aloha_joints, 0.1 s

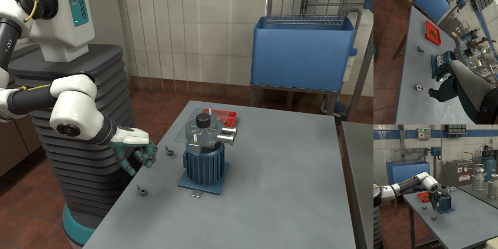R joints 10 56 98 84 -72 -56, 458 -419 100, 14 -5 -99, 53 85 4, 27, tips 15 26 124, 24 68 125, 6 68 125, -10 40 66, -21 39 60. Torso joints 340. Base. Camera 754 -887 552, -28 80 -53, 96 29 -6
[0.174, 0.986, 1.708, 1.461, -1.254, -0.971, 0.28, 0.015, 0.026, 0.124, 0.024, 0.068, 0.125, 0.006, 0.068, 0.125, -0.010, 0.040, 0.066, -0.021, 0.039, 0.060, 0.340, 0.000, 0.000, 0.000]

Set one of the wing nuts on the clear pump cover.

[0.283, 0.852, 1.544, 1.392, -1.440, -1.041, 0.29, 0.015, 0.025, 0.124, 0.024, 0.068, 0.125, 0.006, 0.068, 0.125, -0.010, 0.040, 0.067, -0.021, 0.039, 0.060, 0.340, 0.000, 0.000, 0.000]
